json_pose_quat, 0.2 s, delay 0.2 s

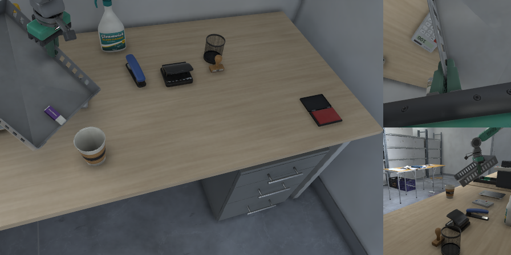R 228 -286 251, -15 -18 -97, 71 -70 3, 3. Camera 1006 -157 849, -55 25 -80, 30 95 9
{"arm": {"position": [0.228, -0.286, 0.251], "rotation": [0.057, 0.916, 0.383, -0.103], "gripper": 0.003}}

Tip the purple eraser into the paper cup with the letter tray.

{"arm": {"position": [0.229, -0.290, 0.253], "rotation": [0.070, 0.915, 0.382, -0.108], "gripper": 0.000}}
